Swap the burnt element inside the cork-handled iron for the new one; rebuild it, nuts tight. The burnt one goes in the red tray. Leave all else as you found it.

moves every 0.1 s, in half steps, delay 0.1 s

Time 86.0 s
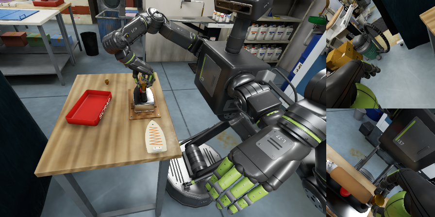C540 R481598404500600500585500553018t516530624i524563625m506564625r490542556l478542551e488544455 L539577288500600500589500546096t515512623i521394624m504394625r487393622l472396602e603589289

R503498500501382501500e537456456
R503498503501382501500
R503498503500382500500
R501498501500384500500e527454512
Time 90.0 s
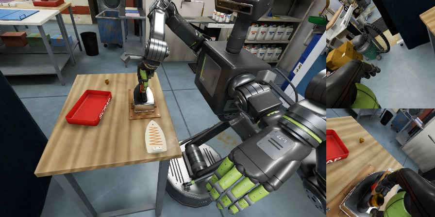C540 R482598403499600500483500599033t515523624i524571625m506570625r490540566l479539559e494535451 L539577288500600500589500546096t515512623i521394624m504394625r487393622l472396602e603589289

R499500504500610500500
R500500503499610501500
R500498503499610501500
R501498504500610500500
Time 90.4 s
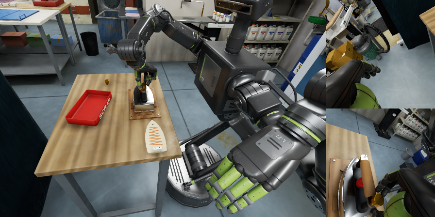C540 R482598404500600500562500579033t515523624i524571625m506570625r490540566l479539559e491540452 L539577288500600500589500546096t515512623i521394624m504394625r487393622l472396602e603589289

R500498506499610499500e490494551
R501498504497612500500
R501498504499610501500e496488582
R501498504500610500500
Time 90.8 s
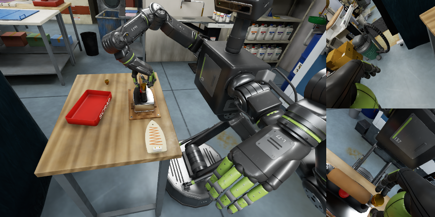C540 R481598404500600500600500507033t515523624i524571625m506570625r490540566l479539559e489538466 L539577289500600500589500546096t515512623i521394624m504394625r487393622l472396602e603589289

R503498503500612500500
R503498503499610501500
R503498503499610501500
R503498503499610501500e549454573
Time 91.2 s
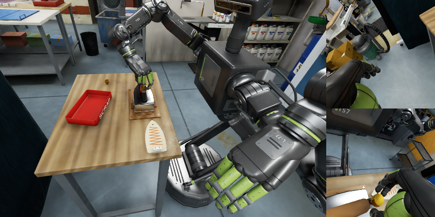C540 R481598404500600501572501431033t515523624i524571625m506570625r490540566l479539559e495531485 L539577289500600500589500546096t515512623i521394624m504394625r487393622l472396602e603589289

R506496503499594501500
R504496501497570500500
R501498501499540501500e530474509
R500500503499516501500
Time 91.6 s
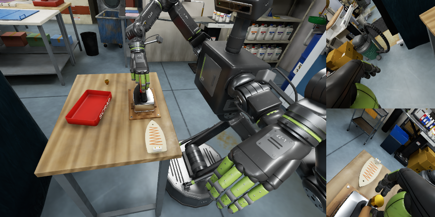C540 R482598404501600500517500402033t515523624i524571625m506570625r490540566l479539559e504522491 L539577289500600500589500546096t515512623i521394624m504394625r487393622l472396602e603589289

hold
hold
Rt500502500i500498500m500498500
R503498503501498501500t500504500i500495500m500495500
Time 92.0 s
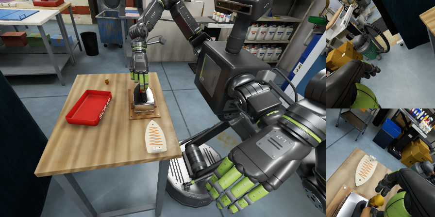C540 R482598404500600500514500401032t515523624i524571625m506570625r490540566l479539559e504522492 L539577289500600500589500546096t515512623i521394624m504394625r487393622l472396602e603589289

R503498503501496501500t500504500i500495500m500495500
R500498503500492500500t500504500i500495500m500495500
R499500501500474500500t500504500i500495500m500496500
R499500501500452500500m500499500
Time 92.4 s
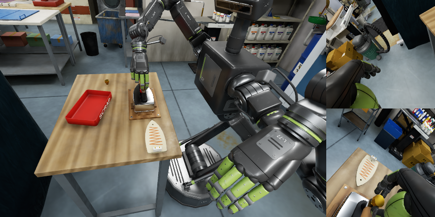C540 R482598404500600501519501402022t516527624i524564625m506565626r490540566l479539559e502524492 L539577288500600500589500546096t515512623i521394624m504394625r487393622l472396602e603589289

R499500501500422500500i500499499m500498499
R499500501500396500500t500509498i499497499m500495498r500500498l500500499
R499500501501386499500t500515496i498493498m500492497r500500497l501500497
R500500503501384499500t500516495i498492498e462542407
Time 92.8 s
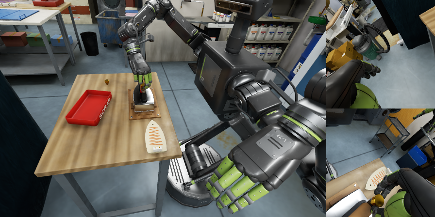C540 R482598404499600500574501433020t516529624i524564625m506563625r490540565l479539559e490537482 L539576289500600500589500546096t515512623i521394624m504394625r487393622l472396602e603589289

R500498503500384500500t500516495i499490497m500491497r500500497l501501497
R501498501500384500500r500500497
R501500501501384501500l500500498
R500498503501384501500r500500497l500500498
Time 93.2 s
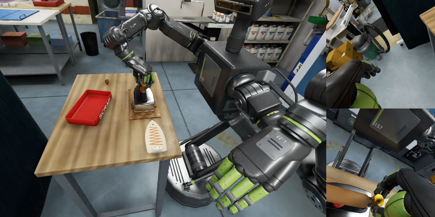C540 R482598404500600499599500512018t517530624i524563625m506563625r491540561l479540555e487544463 L539577288500600500589500546096t515512623i521394624m504394625r487393622l472396602e603589289

R500498503501384501500e519492426
R501498501501384501500t499516495r500500497l500501498e536462437
R501498501501384501500e539454454
R500498503501384501500
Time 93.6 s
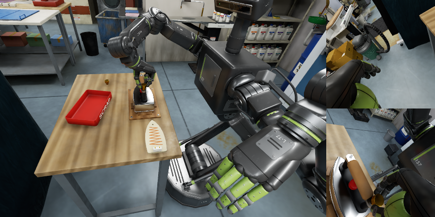C540 R482598404501600500554500584018t516530624i525563625m506563625r491540558l479540553e492539450 L539577289500600500589500546096t515512623i521394624m504394625r487393622l472396602e603589289

R500498503500384503500r499501499l500501499
R501498501499384501500e526456514
R501498501499384501500e532444525
R501498501500384500500r500501499
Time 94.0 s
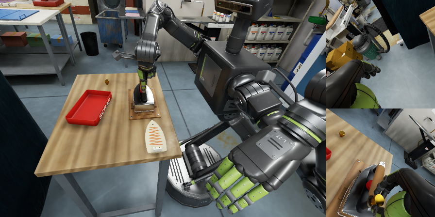C540 R482598404500600500471500596018t516530624i524563625m506563625r490541557l478542551e497530454 L539577289500600500589500546096t515512623i521394624m504394625r487393622l472396602e603589289

R501498501500386500500
R500498503500386500500e494492578
R501498501500384500500r500502499
R501498501500384500500
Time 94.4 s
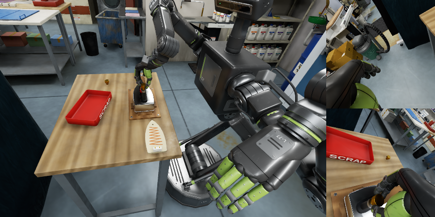C540 R482598404500600500408500539018t515530624i524563625m506563625r490542556l478542551e495528470 L539577289500600500589500546096t515512623i521394624m504394625r487393622l472396602e603589289

R501498501499384499500
R501498501500384500500
R501498501500392500500
R503500503500398500500
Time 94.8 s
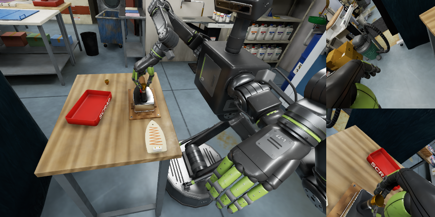C540 R482597404500600501410500456018t515530624i524562625m506563626r490543556l478542551e492539493 L539576289500600500589500546096t515512623i521394624m504394625r487393622l472396602e603589289

R501498501500412500500
R500498503500430500500t502516495
R500498503497458500500
R501498501497484500500
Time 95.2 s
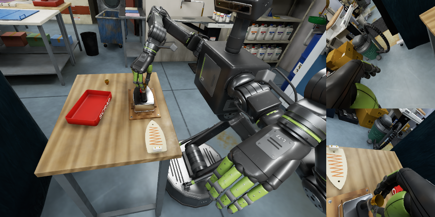C540 R482597404499600500450500413018t516529624i524562625m506563625r490543556l478542551e490549503 L539577289500600500589500546096t515512623i521394624m504394625r487393622l472396602e603589289

hold
hold
R501498501500502500500t500511497i499495499m500495498
R501500501501506499500t500503500i500499500m500499500
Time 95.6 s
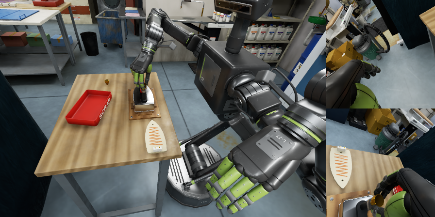C540 R482597404499600500453499412018t516529624i524562625m506562625r490543556l478542551e490550503 L539577289500600500589500546096t515512623i521394624m504394625r487393622l472396602e603589289

R503498503500518500500t500499500i500502500m500502500
R503498503500534500500t500497500i500504500m500504500e505472486
R501500501500552500500t501494500i500507500m500507500r500499501l500500501
R501500501500568500500t500495500m500507500r500498504l500499502
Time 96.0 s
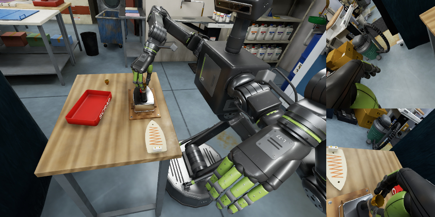C540 R482597404500600500433500426027t516525625i525567625m506567626r490543556l478542551e491544500 L539576289500600500589500546096t515512623i521394624m504394625r487393622l472396602e603589289

R501500501500588500500t500498500i499504500m500504500r500499503l501498505
R499496501500604500500i499501500r500499506l500499503e510438404
R499496501500612500500m500499500l501498503
R500498500500612500500l501499503
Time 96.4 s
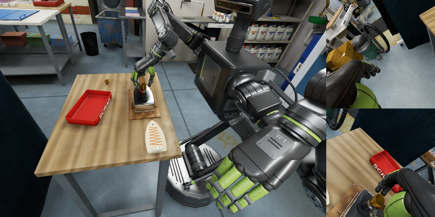C540 R482597404500600500401500490033t516523625i524570626m506571626r490541562l478540556e493533482 L539577288500600500589500546096t515512623i521394624m504394625r487393622l472396602e603589289

R499500501500612500500t499500500r500500502e517470391
R500498503500612500500r500500502l500500502
R500498503501612499500
R500500503501612499500r500499502l500500501e523490416
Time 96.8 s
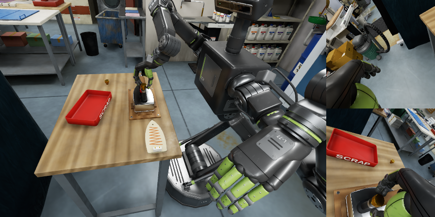C540 R482597404500600500426500567032t515523625i524570626m506570626r490541565l479539559e496530461 L539577288500600500589500546096t515512623i521394624m504394625r487393622l472396602e603589289

R499500501500610500500e513504432
R500496500499610501500e479546455
R500500503500610500500
R497502506500610500500
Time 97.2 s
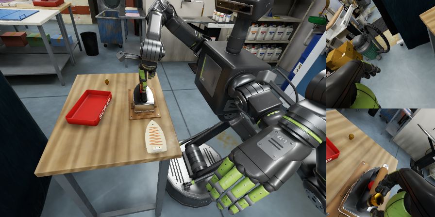C540 R482597404500600500500500600032t515523625i524570626m506570626r490540566l479539559e494535450 L539577288500600500589500546096t515512623i521394624m504394625r487393622l472396602e603589289

R499500504500610500500
R501498504500610500500
R501498504500612500500
R500500503499610501500
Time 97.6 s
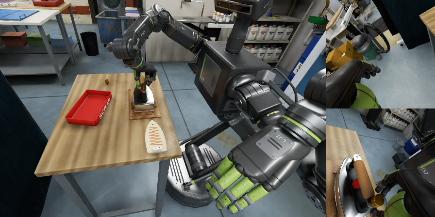C540 R482597404500600501574500567032t515523625i524570626m506570626r490540566l479539559e491539452 L539577288500600500589500546096t515512623i521394624m504394625r487393622l472396602e603589289

R500498503499610501500
R501498504497610500500
R501498504497610500500e496490588
R501498504500610500500
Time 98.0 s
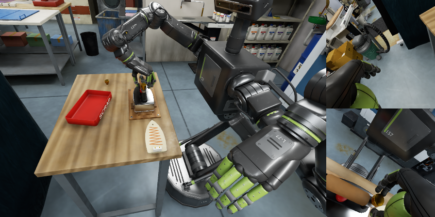C540 R481598404500600500600501491032t515523625i524570626m506570626r490540566l479539559e489538468 L539577289500600500589500546096t515512623i521394624m504394625r487393622l472396602e603589289

R503496503500612500500
R504496501497610500500
R504498504499610501500
R504498504499606501500e553450563
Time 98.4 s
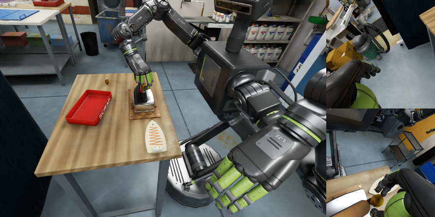C540 R481598404500600501560501420032t515523625i524570626m506570626r490540566l479539559e496530486 L539577289500600500589500546096t515512623i521394624m504394625r487393622l472396602e603589289

R503496503499588501500
R503496503499564501500
R501498501499534501500
hold
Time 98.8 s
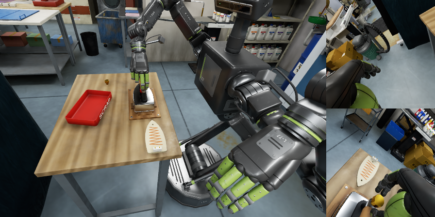C540 R482597404500600500514500401032t515523625i524570626m506570626r490540566l479539559e505521491 L539577288500600500589500546096t515512623i521394624m504394625r487393622l472396602e603589289

hold
hold
hold
hold
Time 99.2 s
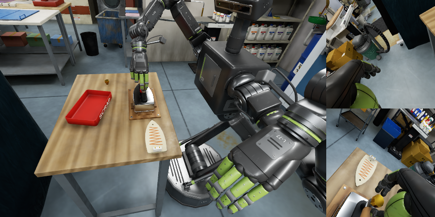C540 R482597404500600500514500401032t515523625i524570626m506570626r490540566l479539559e505521491 L539577289500600500589500546096t515512623i521394624m504394625r487393622l472396602e603589289

Rt500506500i500495500m500494500
hold
Rt500505500i500494500m500494500
Rt500501500i500499500m500499500
Rt501506498i500498499m500497498r500500499
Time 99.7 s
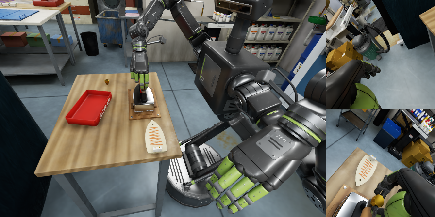C540 R482597404500600500514500401022t515528625i524564625m506564626r490540566l479539559e505521491 L539577289500600500589500546096t515512623i521394624m504394625r487393622l472396602e603589289

Rt501512496i499495498m500494497r500500497l500501498
Rt501515496i499494498m500493497l501500497
Rr500500497l501500497
R501498501t501514496i499494498r500500497l501501498
R501498501500498500500m499493497r500500497l500500498
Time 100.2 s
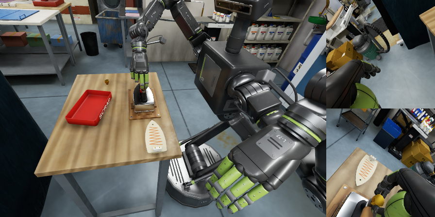C540 R482597404500600500514500401019t515530624i523563625m507564625r491540562l479539556e505521491 L539577289500600500589500546096t515512623i521394624m504394625r487393622l472396602e603589289

R501498501500484500500i499494499r500500497l500500498
R501498501500462500500
R499498501500436500500t501515496r500500497l500501498
R499500501500408500500t501516495i499494498l500501498
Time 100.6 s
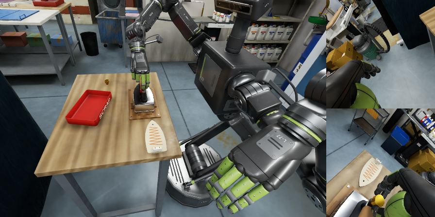C540 R482597404499600501541501409019t516530624i523563625m506563625r491540559l479540553e499528490 L539576289500600500589500546096t515512623i521394624m504394625r487393622l472396602e603589289

R500500500500390500500m500493498r499501498
R500500500500384500500l500501499
R500500500501382499500
R501500501501384499500t499515495r500502499l500501499
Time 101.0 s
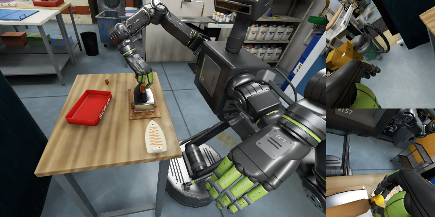C540 R482597404500600500595500470018t517530624i523563625m506563625r490540557l478541552e488540475 L539577288500600500589500546096t515512623i521394624m504394625r487393622l472396602e603589289

R501500501500384500500e493520401
R501500501501384501500
R503500500501384501500t498515496i499493498r500501499
R503500500501384501500e524484432
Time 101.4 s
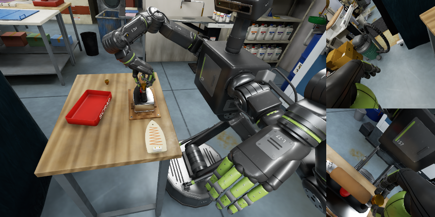C540 R481597404500600500585500553018t517530624i523563625m506563625r490542556l478542551e488544456 L539577288500600500589500546096t515512623i521394624m504394625r487393622l472396602e603589289

R503500500501384501500e539458446
R504500501501382501500e536458465
R503500503501384501500t497514495
R501498501500382500500e516472510
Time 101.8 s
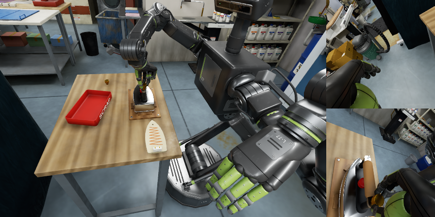C540 R482597404500600500515500599018t516530624i523564625m506563625r490543556l478542551e494536450 L539577288500600500589500546096t515512623i521394624m504394625r487393622l472396602e603589289

R501498501499382501500e529448519
R503498503499382501500e529446533
R503498503500384503500
R503500503500384500500
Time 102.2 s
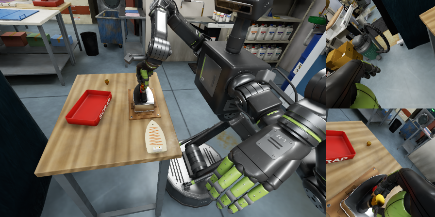C540 R482597404500600500434500575018t514530624i523563625m506564626r490543556l478542551e498528458 L539577288500600500589500546096t515512623i521394624m504394625r487393622l472396602e603589289

R503500503500384500500
R501500504500382500500
R501500504500384500500m500491496
R503500503499384499500
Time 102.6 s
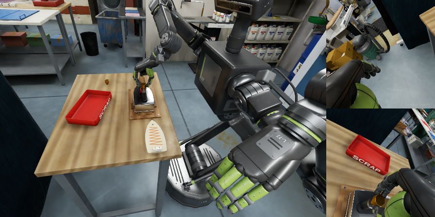C540 R482597404500600501400500497018t513530624i523563625m506564625r490543556l478542551e494531479 L539577289500600500589500546096t515512623i521394624m504394625r487393622l472396602e603589289

R501500504499386499500
R500500503497392500500
R500500503499402501500e496556574
R500498503500422500500t501514496
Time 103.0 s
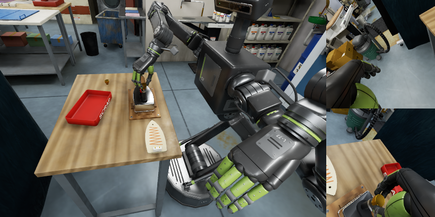C540 R482597404499600501432500426018t513530624i523563625m506564625r490543556l478542551e491544499 L539576289500600500589500546096t515512623i521394624m504394625r487393622l472396602e603589289

R499498501499446499500
R499500501499472499500
hold
hold
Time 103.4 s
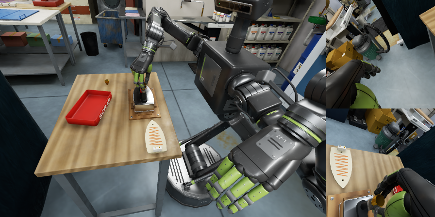C540 R482597404499600501453500412018t513530624i523563625m506564625r490543556l478542551e491548503 L539577289500600500589500546096t515512623i521394624m504394625r487393622l472396602e603589289

hold
hold
Rt502514496
R500500503
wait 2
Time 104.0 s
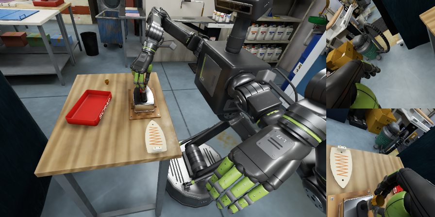C540 R482597404499600501453500412018t514530624i523563625m506564625r490543556l478542551e491548503 L539577289500600500589500546096t515512623i521394624m504394625r487393622l472396602e603589289

R500496503
R500492503
hold
hold
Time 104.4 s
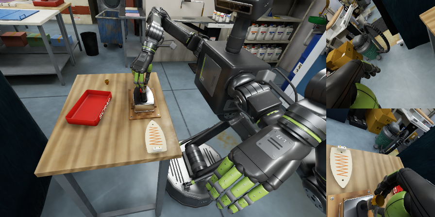C540 R482597404499600501453500412018t514530624i523563625m506564625r490543556l478542551e491548503 L539577289500600500589500546096t515512623i521394624m504394625r487393622l472396602e603589289

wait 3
R500496503
hold
hold
Rt501509498i499495499m501495499
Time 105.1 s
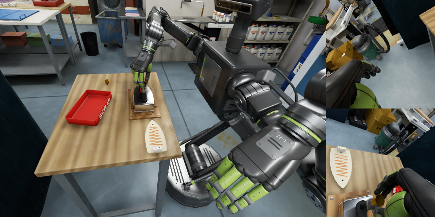C540 R482596404499600501453500412018t514530624i523563625m506564625r490543556l478542551e491548503 L539577289500600500589500546096t515512623i521394624m504394625r487393622l472396602e603589289

hold
R500494503m500494498
R494470506
R483448512500504500500
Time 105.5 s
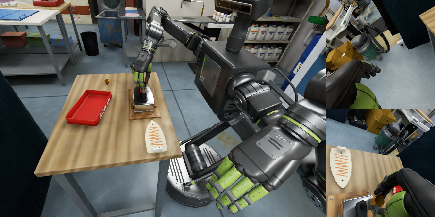C540 R482595404500600501453500412019t514529624i523563625m506564626r490543556l478542551e491547503 L539577289500600500589500546096t515512623i521394624m504394625r487393622l472396602e603589289

R454462528500514500500
R426490542500522500500t502511497i499495498e510506524
R409516551500526500500t502513497i499494498m500493498e508516527
R407528550500526500500t502515496m500493497e502522521
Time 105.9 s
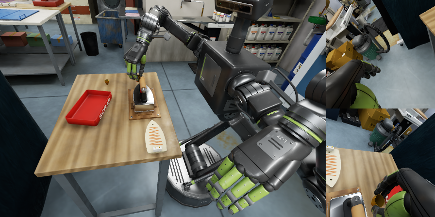C540 R470590410500600501443500418019t515529624i523563625m506564625r490543556l478542551e493548508 L539577289500600500589500546096t515512623i521394624m504394625r487393622l472396602e603589289

R410534550500524500500i499493498m500492497e499524518
R410536550499526501500
R412536551499526501500
R413536550500524500500
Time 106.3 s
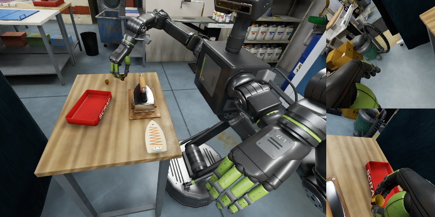C540 R450598421500600500428500430018t515530624i523563625m506564625r490543556l478542551e493554511 L539577289500600500589500546096t515512623i521394624m504394625r487393622l472396602e603589289

R412536551501526501500
R413536550501526501500
R412534548500524503500
R412534548500524503500
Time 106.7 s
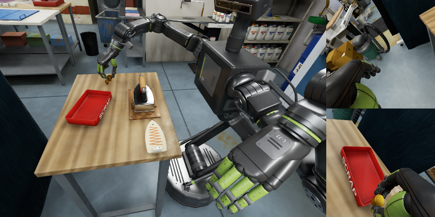C540 R430606431500600500416501445018t515530624i523563625m506564625r490543556l478542551e491559510 L539577289500600500589500546096t515512623i521394624m504394625r487393622l472396602e603589289

R413534550500526500500e487516482
R415538548500526500500e484514473
R420548545500524503500
R433560538500520503500
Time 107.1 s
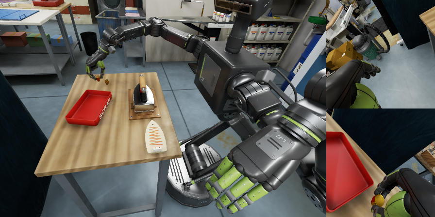C540 R411615441501600500408501462018t515530624i523563625m506564625r490543556l478542551e487563504 L539577289500600500589500546096t515512623i521394624m504394625r487393622l472396602e603590289

R457566525500512500500
R480568512500506500500
R497550503
R503530503
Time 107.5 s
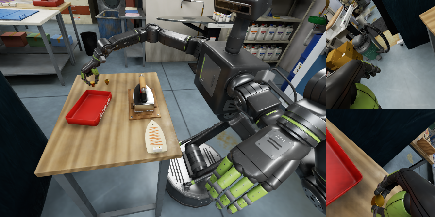C540 R402629446501600500405501470018t515530624i523563625m506564625r490543556l478542551e484570501 L539577289500600500589500546096t515512623i521394624m504394625r487393622l472396602e603589289

R504512501t500515496
R501502501
hold
hold
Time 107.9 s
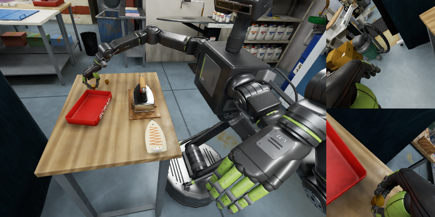C540 R403631445500600500405500470018t515530624i523562625m506563625r490543556l478542551e484571501 L539577289500600500589500546096t515512623i521394624m504394625r487393622l472396602e603590289

R501502501t500511497i499495498m500494498
Rt500504499i500498499m500498499
Rt500499500i500501500m500501500
Rt500497500i500503500m500503500
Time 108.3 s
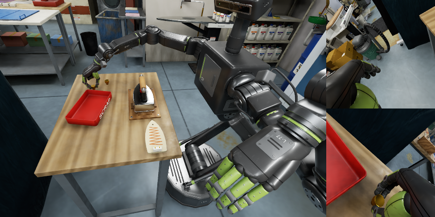C540 R403632445500600500405500470020t515528624i524563625m506564625r490543556l478542551e484571501 L539577288500600500589500546096t515512623i521394624m504394625r487393622l472396602e603589289

Rt500495500i500505500m500505500
Rt500492500i500509501m500508500r500500503l500498504
Rt500495500i500506501m500506500r500499504l500499503
Rm500503500r500498507l501498506
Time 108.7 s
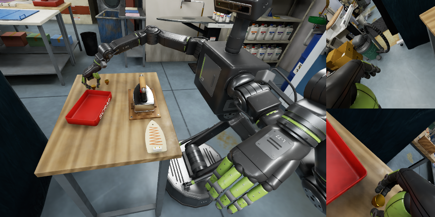C540 R403632445500600500405501470035t514521624i524571626m506572625r490542558l478540554e484571501 L539577289500600500589500546096t515512623i521394624m504394625r487393622l472396602e603589289

Rr500499504
Rr500500503l500500503
Rt501500500r500500502l500500502
hold
Rr500500502
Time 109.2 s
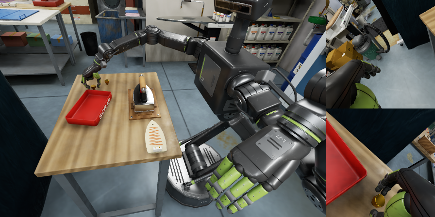C540 R403632445500600500405501470036t515521624i524572626m506572625r490541564l479539559e484571501 L539577289500600500589500546096t515512623i521394624m504394625r487393622l472396602e603589289

R501492501r500500502l500500501
R501468501r500499501
R507442501r500499501
R527424495
R552418486499502501500
